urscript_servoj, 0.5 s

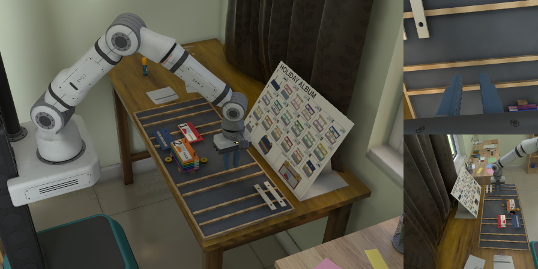R joints 35 37 91 0 52 -124, 541 -333 87, -1 0 -100, -100 1 1, 22. Torso joints 396. Camera -32 -1389 1112, 32 73 -60, 92 -40 1
servoj([0.6050, 0.6541, 1.5856, -0.0024, 0.9110, -2.1672])
rq_move(204)
set_torso([0.396])

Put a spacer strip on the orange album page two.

servoj([0.6725, 0.9460, 1.0941, -0.0048, 1.1042, -2.2343])
